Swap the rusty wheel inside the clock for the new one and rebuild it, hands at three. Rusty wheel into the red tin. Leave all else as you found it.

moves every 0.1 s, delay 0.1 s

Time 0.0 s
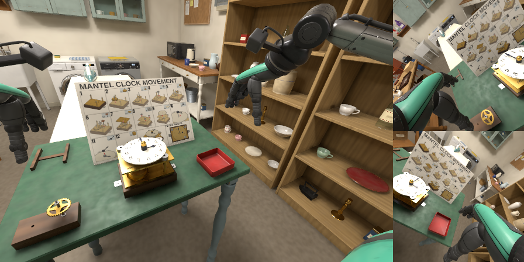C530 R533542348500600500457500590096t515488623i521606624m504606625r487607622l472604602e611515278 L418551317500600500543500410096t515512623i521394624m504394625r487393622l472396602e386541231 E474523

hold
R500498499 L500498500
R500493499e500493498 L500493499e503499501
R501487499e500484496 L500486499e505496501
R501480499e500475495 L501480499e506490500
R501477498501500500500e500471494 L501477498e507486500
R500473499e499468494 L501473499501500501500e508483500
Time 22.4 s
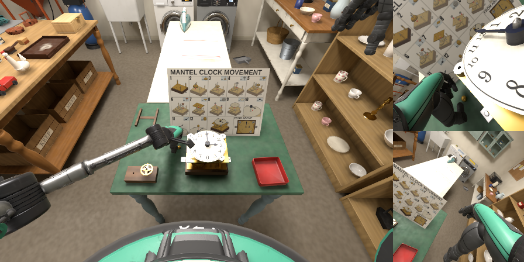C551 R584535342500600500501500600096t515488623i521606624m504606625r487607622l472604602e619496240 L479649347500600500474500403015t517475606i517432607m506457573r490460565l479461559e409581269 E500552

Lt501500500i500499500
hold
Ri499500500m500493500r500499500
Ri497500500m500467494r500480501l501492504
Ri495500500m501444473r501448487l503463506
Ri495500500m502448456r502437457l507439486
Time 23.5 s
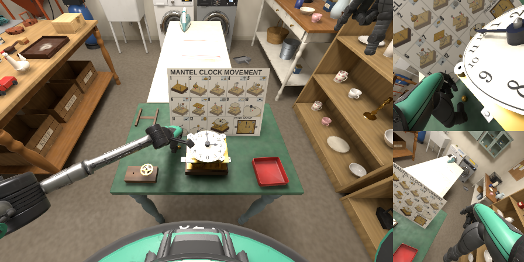C551 R584535342500600500501500600072t515488623i515605624m506543579r490540570l479539562e619496240 L479649347500600500474500404017t518475606i517431607m506457574r490460566l478461560e409581269 E500552

Rr500500498l500500498
Rr500500498l500500498
Rr500500498l500501499
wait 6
R502502499
R506505497
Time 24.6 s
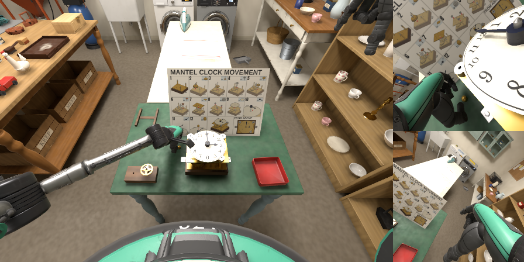C551 R584535342500600500501500600072t515488623i515605624m506543574r490540566l479539560e619497240 L479649347500600500474500404017t518475606i517431607m506457574r490460566l478461560e409581269 E500552

R510509495499500500500
R514514493e509520496
R516519492498499499500e512529496
R517524491498499499500e513537496
R515528490498498499500e512541495
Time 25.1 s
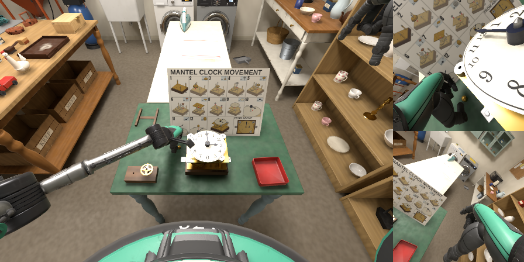C551 R590542339501600498500502600072t515488623i515605624m506543574r490540566l479539560e624509238 L479649347500600500474500404017t518475606i517431607m506457574r490460566l478461560e409581269 E500552

R511532490498498500500e510546496
R507535490497497500500
R501537491497496500500
R493537493498494500500e498558505
R486536494498493500500e493559507
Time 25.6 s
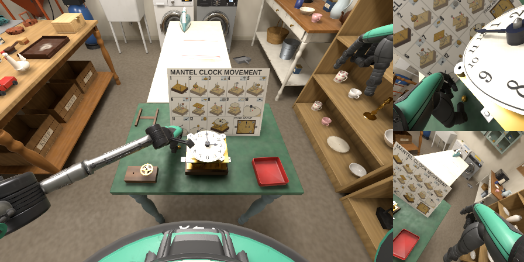C551 R594559334500600494494506600072t515488623i515605624m506543574r490540566l479539560e627536238 L479649347500600500474500404017t518475606i517431607m506457574r490460566l478461560e409581269 E500552

R479533496499492500500e488557510
R473528498500492500500e483555513
R468524500501492500500e478553516
R465518501501492500500e474548519
R463513502502492501500e472542519
